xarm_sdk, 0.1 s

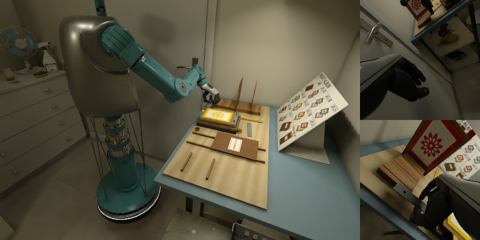R 557 -197 40, -1 0 -100, 59 -80 0, 8, tips 18 30 106, 18 63 108, 6 45 63. L 373 175 69, 0 0 -100, -87 50 0, 15, tips 15 -32 124, 21 -62 125, 4 -62 126. Base. Camera -116 -969 540, 43 74 -52, 86 -51 -1
right.set_servo_cartesian([557.2, -197.2, 40.5, -179.9, 0.4, 36.5])
right.set_gripper_position(74)
right.move_thumb(17.7, 30.4, 106.3)
right.move_index(18.0, 63.1, 108.2)
right.move_middle(6.5, 44.5, 63.1)
left.set_servo_cartesian([373.0, 174.9, 68.9, -179.9, 0.1, -120.0])
left.set_gripper_position(132)
left.move_thumb(14.6, -32.0, 123.9)
left.move_index(21.1, -61.6, 125.4)
left.move_middle(4.1, -62.1, 125.5)
base.move(0.0, 0.0, 0.0)

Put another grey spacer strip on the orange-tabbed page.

right.set_servo_cartesian([556.1, -198.2, 66.4, -179.9, 0.4, 37.0])
right.set_gripper_position(0)
right.move_thumb(17.7, 34.3, 104.3)
right.move_index(18.7, 58.9, 106.3)
right.move_middle(6.5, 44.6, 63.1)
left.set_servo_cartesian([382.3, 161.4, 93.9, -179.9, 0.0, -120.0])
left.set_gripper_position(130)
left.move_thumb(14.6, -31.7, 123.9)
left.move_index(20.3, -61.6, 125.4)
left.move_middle(4.1, -62.2, 125.5)
